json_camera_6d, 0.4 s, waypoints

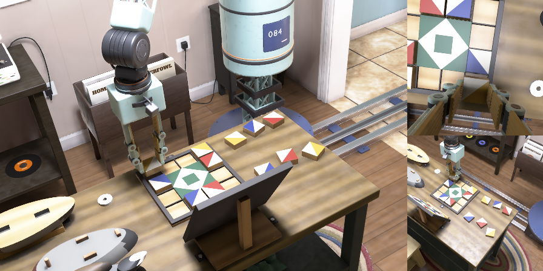R -147 64 1371, 9 79 61, -87 36 -33, 47. Camera 944, -9 -79 -61
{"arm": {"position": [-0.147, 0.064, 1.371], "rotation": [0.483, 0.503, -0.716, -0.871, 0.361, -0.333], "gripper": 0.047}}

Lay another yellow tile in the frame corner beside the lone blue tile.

{"arm": {"position": [-0.145, 0.080, 1.382], "rotation": [0.483, 0.503, -0.716, -0.871, 0.362, -0.333], "gripper": 0.041}}
